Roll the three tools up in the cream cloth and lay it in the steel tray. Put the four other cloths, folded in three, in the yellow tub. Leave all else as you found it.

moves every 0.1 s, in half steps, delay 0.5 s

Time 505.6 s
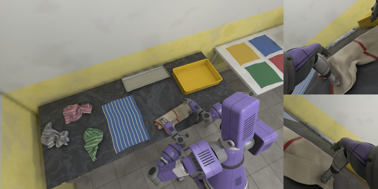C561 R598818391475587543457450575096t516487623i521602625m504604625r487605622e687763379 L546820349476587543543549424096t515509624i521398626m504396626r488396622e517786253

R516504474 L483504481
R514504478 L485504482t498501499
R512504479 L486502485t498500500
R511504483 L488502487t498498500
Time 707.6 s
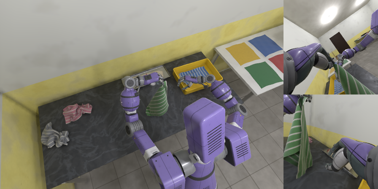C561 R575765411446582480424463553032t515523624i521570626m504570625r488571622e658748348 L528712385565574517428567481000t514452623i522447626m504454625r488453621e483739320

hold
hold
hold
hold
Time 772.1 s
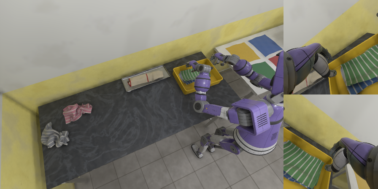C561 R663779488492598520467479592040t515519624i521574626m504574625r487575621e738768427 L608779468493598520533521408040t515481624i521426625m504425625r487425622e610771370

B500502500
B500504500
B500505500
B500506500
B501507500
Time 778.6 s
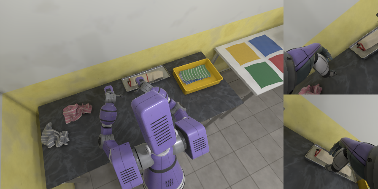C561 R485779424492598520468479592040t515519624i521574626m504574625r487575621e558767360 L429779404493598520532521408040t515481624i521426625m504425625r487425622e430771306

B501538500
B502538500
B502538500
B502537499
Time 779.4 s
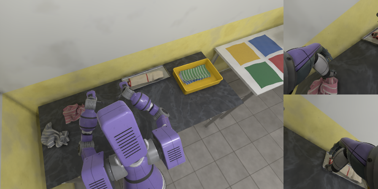C561 R453779412493598520468479592040t515519624i521574626m504574625r487575621e526767349 L397779393493598520532521408040t515481624i521426625m504425625r487425622e398771295

B502533499
B501532500
B501532500
B501531500
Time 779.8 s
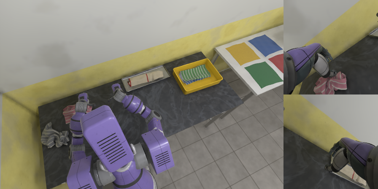C561 R438779407493598520468479592040t515519624i521574626m504574625r487575621e512767344 L383779388493598520532521408040t515481624i521426625m504425625r487425622e383771290

B501530500
B501529500
B501529499
B501528499
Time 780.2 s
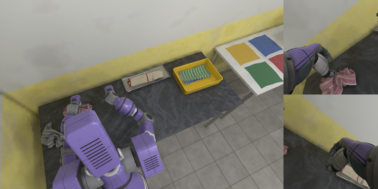C561 R425779402493598520468479592040t515519624i521574626m504574625r487575621e499767339 L370779383493598520532521407040t515481624i521426625m504425625r487425622e370771285

B501527500
B501526500
B501524500
B501523500
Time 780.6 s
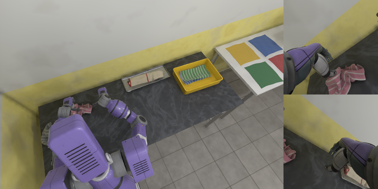C561 R413779398493598520468479592040t515519624i521574626m504574625r487575621e487767335 L358779379493598520532521407040t515481624i521426625m504425625r487425622e358771281

B501522500
B501522500
B501520500
B501519499
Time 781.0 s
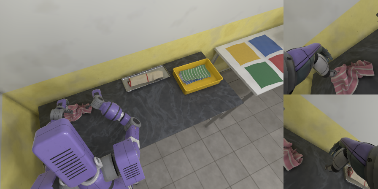C561 R403779395493598520468479592040t515519624i521574626m504574625r487575621e477767331 L347780375493598520532521407040t515481624i521426625m504425625r487425622e348771277

B501518499
B501517500
B501516500
B500515500
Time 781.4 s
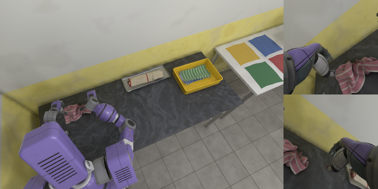C561 R394779392493598520468479592040t515519624i521574626m504574625r487575621e468767328 L339780372493598520532521407040t515481624i521426625m504425625r487425622e339771274

B500514500
B500512500
B501511500
B501509500
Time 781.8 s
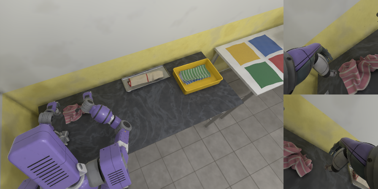C561 R387779389493598520469479593040t515519624i521574626m504574625r487575621e461767326 L332779370493598520532521407040t515481624i521426625m504425625r487425622e332771272

B500508500
B500507500
B500506500
B500505500
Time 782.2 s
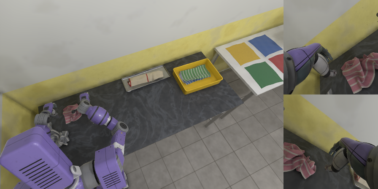C561 R382779387493598520469479593040t515519624i521574626m504574625r487575621e456767324 L327779368493598520532521407040t515481624i521426625m504425625r487425622e327771270

B500504500
hold
hold
hold
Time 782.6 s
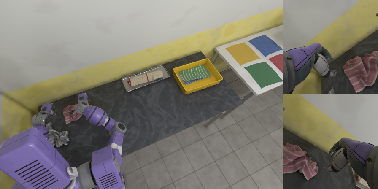C561 R379779386493598520469479593040t515519624i521574626m504574625r487575621e453767323 L324779367493598520532521407040t515481624i521426625m504425625r487425622e324771269

hold
hold
R487504493498494499500t500499500i500501500m500501500r500501500 L488498498500502500500t500502500i500498500m500499500r500498500
R473508486499488497500t500498500i500502500m500502500r500502500 L476496496502506501500
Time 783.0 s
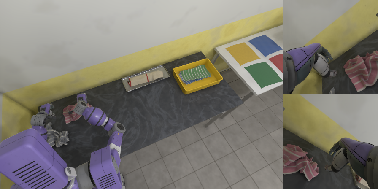C561 R378779386493598520469479593040t515519624i521574626m504574625r487575621e452767323 L323779367493598520532521407040t515481624i521426625m504425625r487425622e323771269

R456510480497480497500 L462494493502510501500m500499500
R446512474495474496500 L453494489502514501500
R437516469495472496500 L445490489503514499500
R433518468495470496500 L443492488503514499500
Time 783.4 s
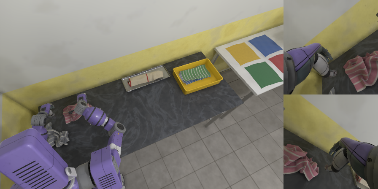C561 R378780386493598519467479592040t515519624i521574626m504574625r487575621e452767323 L322779367493598520531521407041t515481624i521426625m504425625r487425622e323771269

R433518468493468495500 L441490487502516501500
R433518468493468495500 L441490487502516501500
R434518466495470496500 L441492487503516499500
R434518466495470496500 L441492487503516499500
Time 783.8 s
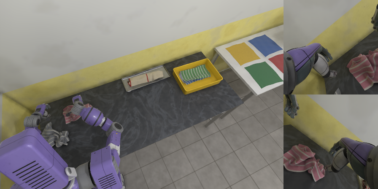C561 R367783380492599515451483586043t515518624i521576626m504576625r487576621e446767323 L313778365495598522523522405043t515482624i521424625m504424625r487424622e316769265

R431518467495468496500 L438490489502516501500
R431518467496468494500 L438490489502514501500
R441516470495472496500 L446492489502514501500
R447514475495476496500 L455492490502512501500
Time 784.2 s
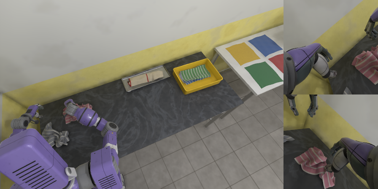C561 R352787373493599509432489573043t515518624i521576626m504576625r487576621e438765323 L300776363498597523511524403043t515482624i521424625m504424625r487423622e310765261

R460510481497482497500 L467494492502508501500
R473506486498488499500 L476496496502506501500
R488504492498494499500
L496500499
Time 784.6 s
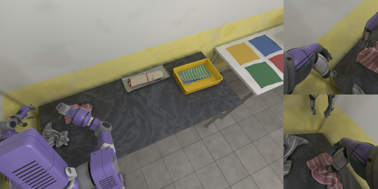C561 R338790366496600504417494556043t515518624i521576626m504576625r487576621e427761323 L288774360500597525500525403043t515482624i521424625m504424625r487423622e304760259

hold
hold
R500508500 L500510500498500499500
R500528500498500499500e499530502 L500530500e497524501
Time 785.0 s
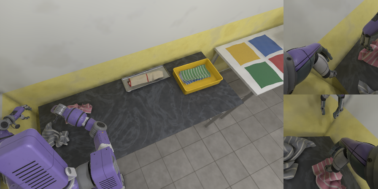C561 R332792363497600502412497547043t515518624i521576626m504576625r487576621e421759322 L282773359501597526495526404043t515482624i521424625m504424625r487423622e303758259

R501548498e497562503 L502550501496500499500e491548501
R501558498498500499500e495580502 L501560498e489562500
R500552500e494574500 L498550499e490560499
R500542500e494564500 L498542499e490554499
R496540499e495562502 L496540499e490550499
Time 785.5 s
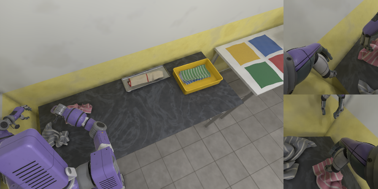C561 R332794363497600501412497547043t515518624i521576626m504576625r487576621e421761322 L282776359501597525495525403043t515482624i521424625m504424625r487423622e303760259

R494504500e500496500 L494496500
hold
hold
R494496498500500500500
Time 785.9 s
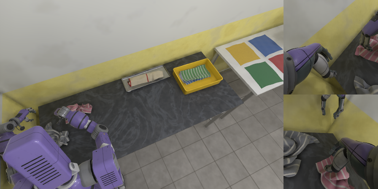C561 R333805363498600500412498547043t515518624i521576626m504576625r487576621e421776322 L283788359502597523495523403043t515482624i521424625m504424625r487423622e301772259

L494500498
L496502499
Le507506505
hold
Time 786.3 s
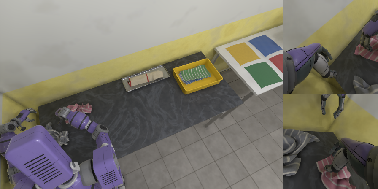C561 R332806363497600500412497547043t515518624i521576626m504576625r487576621e421775322 L283787359502597524495524403043t515482624i521424625m504424625r487423622e301772259

Le512510508
hold
hold
hold
hold
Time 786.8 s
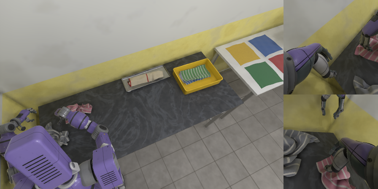C561 R332806362498600500412498547043t515518624i521576626m504576625r487576621e420775322 L283787359502597524495524403043t515482624i521424625m504424625r487423622e302772259

R498516499
R496532499501498498500e502500501
R496546499499496497500e504498506
R496550501
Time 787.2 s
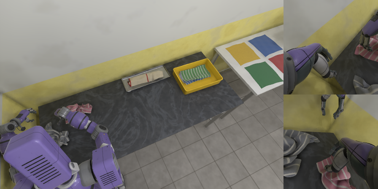C561 R332806363498600500412498547043t515518624i521576626m504576625r487576621e420775322 L283788359502597524495524403043t515482624i521424625m504424625r487423622e303773260

R496556501501498498500
R492550497501496498500e493498495
R494542498e496490505
R496532501500498500500e497494503
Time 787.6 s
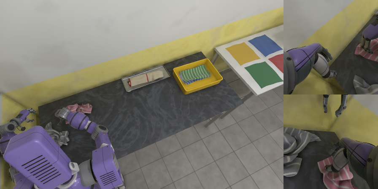C561 R331812362499600500411499546043t515518624i521576626m504576625r487576621e421775322 L283788359502597524495524403043t515482624i521424625m504424625r487423622e303773260

R500520500
hold
hold
R500500500
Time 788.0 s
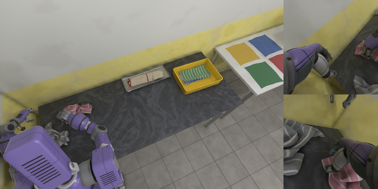C561 R330822362500600500410500544043t515518624i521576626m504576625r487576621e420775321 L283787359502597524495524403043t515482624i521424625m504424625r487423622e303773260

L501502503
L514502514500498500500
L529504525500494500500
L540506536500492500500
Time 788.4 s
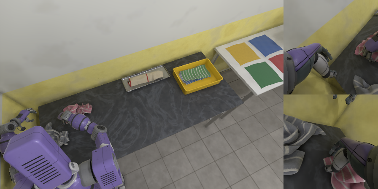C561 R330825362500600500410500544043t515518624i521576626m504576625r487576621e419775321 L283788359502597524495524403043t515482624i521424625m504424625r487423622e303773260

L545508540500490500500
L538506535499490502500
L530504528
L518502515502498501500
hold
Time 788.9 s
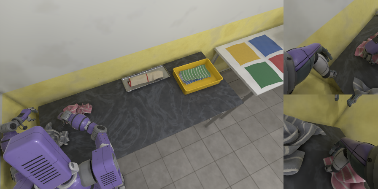C561 R330825362500600500410500544043t515518624i521576626m504576625r487576621e419775321 L287788363501597524498524403043t515482624i521424625m504424625r487423622e306774264

hold
hold
R499502502
R501508503
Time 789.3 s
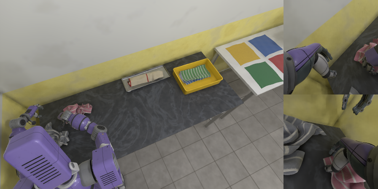C561 R330825362500600500410500544043t515518624i521576626m504576625r487576621e419775321 L294789370499597524503524403043t515482624i521424625m504424625r487423622e309775268

R501512503
R501514503
R503514503
R503514503m500502501
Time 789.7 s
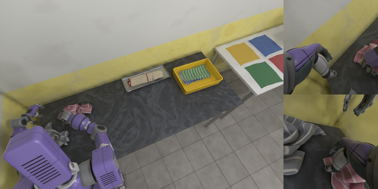C561 R330825362500600500410500544043t515518624i521576626m504576625r487576621e419775321 L295789370499597525503525403043t515482624i521424625m504424625r487423622e309776267

R503512503i500501500
R504510501
Ri500502500m499503501
hold
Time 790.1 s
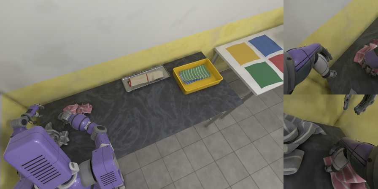C561 R330826363499600500410500543043t515517624i521575625m504575625r487576621e419775321 L295789369499597525503525403043t515482624i521424625m504424625r487423622e309775267

Rm499503501
Rm500503501
Rm500503501
Rt500505500i500495500m500497501r500495500
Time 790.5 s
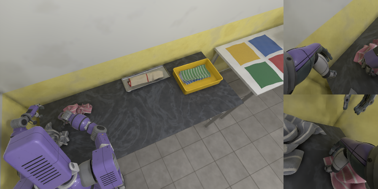C561 R330826363499600500410500543043t515517624i521575625m504575625r487576621e419775321 L295789369499597524503525403043t515482624i521424625m504424625r487423622e309776267

R504508501m500496501
hold
Rt500504500i500495500m500496500r500496500 L499500502
Rt499504500i500495500m500496500r500496500
R502508501t499504500i500495500m500496500r500496500
Rt499505500i500495500m500496501r500496500
Rt499506500i500495500m500496501r500496500
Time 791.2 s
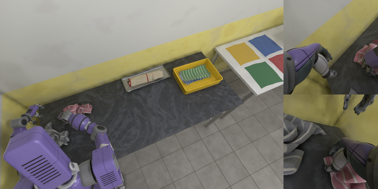C561 R330826363500600500410500543037t516520624i521572625m504572625r487572621e419775321 L295789369499597525503525403043t515482624i521424625m504424625r487423622e309776267

Rt500506500i500495500m500496501r500496500
Rt500507500i500495500m500495500r500496500
R502508501t500508499i500495500m500495500r500496500
Rt500508499i500495500m500495500r500496500
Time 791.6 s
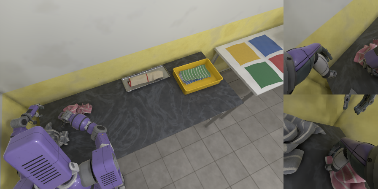C561 R330826363500600500410500543031t515521625i521567625m504568625r487568621e419775321 L295789370499597525503525403043t515482624i521424625m504424625r487423622e309775267

Rt500509499i500494500m500495500r500496500
R500506500i500494500m500495501r500496500
Rt500506500i500494500m500495501r500496500
Rt500505500i500493499m500495500r500496500
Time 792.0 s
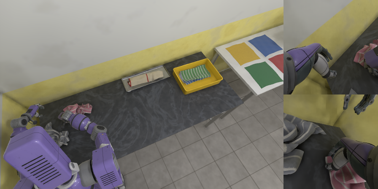C561 R330826363500600500410500543021t515525625i521561626m504562625r487562621e419775321 L295789370499597525503525403043t515482624i521424625m504424625r487423622e309775267

R503508499t500505500i500493498m500495500r500496500
Rt500506500m500495500r500495500
Rt500507499m500495500r500495500
Rt500508499r500495500
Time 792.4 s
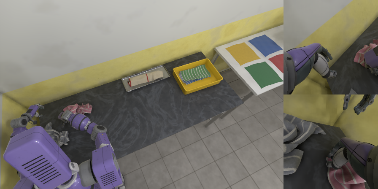C561 R330826363500600500410500543007t515533624i521554626m504555625r487557621e419775321 L294789370499597525503525403043t515482624i521424625m504424625r487423622e309775267

Rt500510497i499498499m500498499r500496500
Rt502521493i498491497m501495497
R502508501t503530486i498485493m501492495
Rt504532485i498483492m501491495
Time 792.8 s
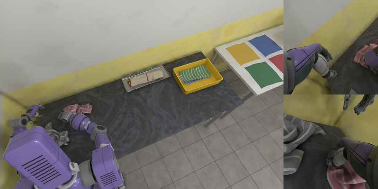C561 R330826363500600500410500543000t515536625i522549625m504549626r487552621e419775321 L295789370499597525503525403043t515482624i521424625m504424625r487423622e309775267

hold
hold
hold
hold
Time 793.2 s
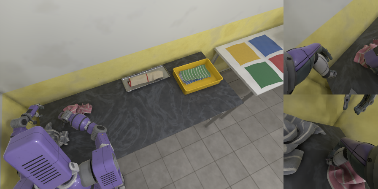C561 R330826363500600500410500543000t515538625i521549625m504548626r487547621e419775321 L295789370499597525503525403043t515482624i521424625m504424625r487423622e309775267

R502508501
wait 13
R500494500t503529487i498485493
R503488499t503527488i498486494m502492496
R501474496t503526489
R504464495
R506454496503504503500i500487494
R512452496504508506500t503525489
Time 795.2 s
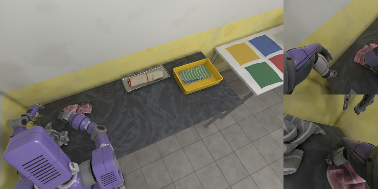C561 R330826363500600500410500543000t515539625i521549625m503548625r487547621e419775321 L295789370499597525503525403043t515482624i521424625m504424625r487423622e309776267

R520456497504508508500
R526458499504508508500t503525490m500493496
R532460501504508508500i501488495
R533464501504508508500
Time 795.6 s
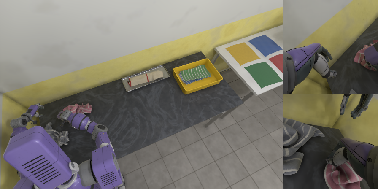C561 R331818362499600501411499545000t515539625i519548625m505548626r487547621e421775323 L294789370499597525503525403043t515482624i521424625m504424625r487423622e309775267

R533470501504506506500
R531476503502506505500
R527484503502504505500
R516490502501502503500
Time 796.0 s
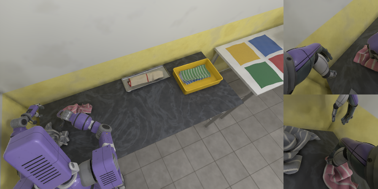C561 R336809362494600504414492550000t515538625i519548625m504548625r487547621e429777324 L295789370499597525503525403043t515482624i521424625m504424625r487423622e309775267

R508496501
hold
R500500500
hold
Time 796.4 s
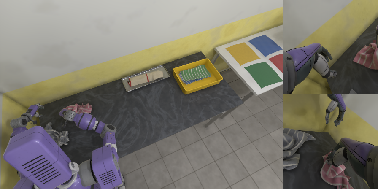C561 R342803362489599507416487553000t515538625i522547625m503548625r487547621e436780324 L295789370499597525503525403043t515482624i521424625m504424625r487423622e309775267

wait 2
R506502494500504500500 L502502501
R515502486500508500500 L508502501498500499500
R527504478500510500500 L513504500
R533504474500512500500 L516504502
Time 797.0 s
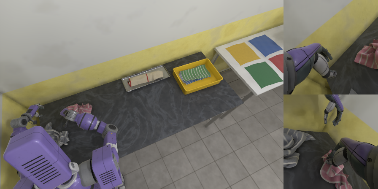C561 R343803363489599507417487554000t515538625i522547625m503548625r487547621e437780324 L295789370499597525503525403043t515482624i521424625m504424625r487423622e309775267

R539508469500514500500t502526490 L518506502
R539506467500516500500 L518506502498502499500
R542508466500516500500e534520482 L519508500
R539506467500516500500e534516482 L519506500
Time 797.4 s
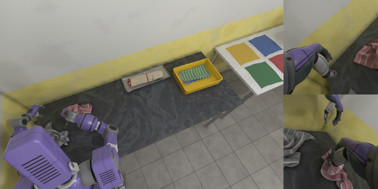C561 R346803360489599508419487557000t515538625i522548625m503548625r487547621e440782323 L296790370499597524503524403043t515482624i521424625m504424625r487423622e310776268

R540508465500516500500m501493496 L521508501497500501500
R540508465500516500500 L520506503
R540508465498516499500 L520508503498502499500
R540506465498516499500 L519506500
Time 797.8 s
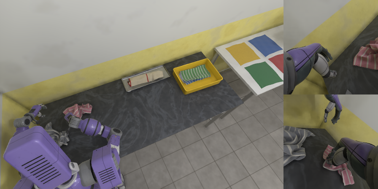C561 R355804353490599509426486566000t516539625i522548625m503548625r487547621e447787318 L300791370500597523502523403043t515482624i521424625m504424625r487423622e311777268

R542508466500516500500 L519506500
R540508465501514498500 L521506501
R537506469501514498500 L518506502498502499500
R530504475500512500500 L515506501
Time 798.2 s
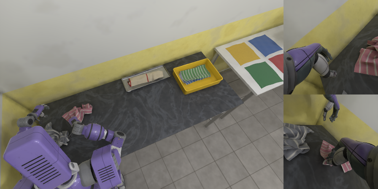C561 R363806346490599511435486574000t516539625i522548625m503547625r487547621e453791313 L304793370500598522502522402043t515482624i521424625m504424625r487423622e313778268

R524504481498510499500 L512504502
R517504487498508499500 L508502501
R508502494 L504500501
hold
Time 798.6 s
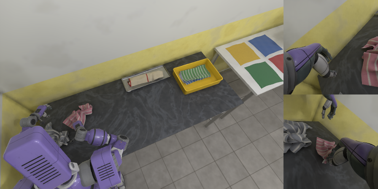C561 R372807338492599512443486581000t515539625i522548625m503547625r487547621e459794307 L308794370500598521501521402043t515482624i521424625m504424625r487423622e314779268

hold
hold
hold
hold
